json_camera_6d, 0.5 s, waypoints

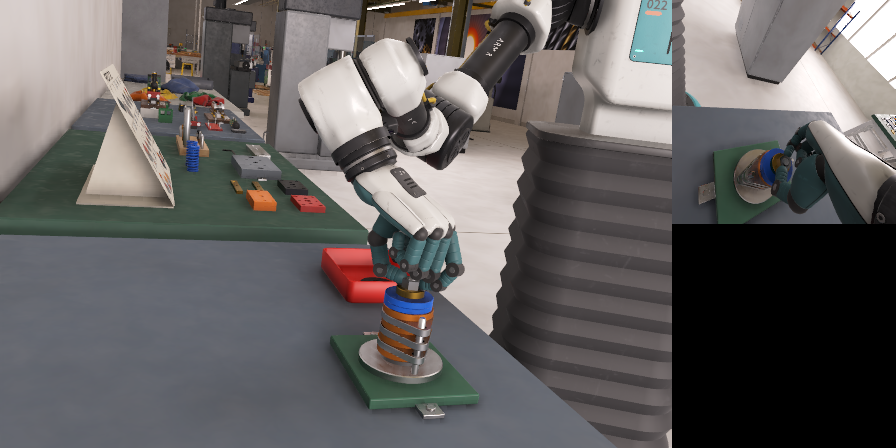R 81 73 693, -10 96 25, 88 20 -43, 5, tips 19 33 106, 18 63 108, 6 44 64, -10 41 57, -21 41 52. Base. Camera 333, 11 -96 -25
{"arm": {"position": [0.081, 0.073, 0.693], "rotation": [0.461, -0.173, 0.870, 0.882, 0.201, -0.427], "gripper": 0.005, "thumb": [0.019, 0.033, 0.106], "index": [0.018, 0.063, 0.108], "middle": [0.006, 0.044, 0.064], "ring": [-0.010, 0.041, 0.057], "little": [-0.021, 0.041, 0.052]}, "base": [0.000, 0.000, 0.000]}

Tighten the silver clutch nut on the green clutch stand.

{"arm": {"position": [0.080, 0.075, 0.695], "rotation": [0.961, 0.036, 0.274, 0.255, 0.263, -0.930], "gripper": 0.000, "thumb": [0.021, 0.055, 0.092], "index": [0.023, 0.041, 0.093], "middle": [0.006, 0.045, 0.062], "ring": [-0.010, 0.044, 0.056], "little": [-0.021, 0.041, 0.051]}, "base": [0.000, 0.000, 0.000]}
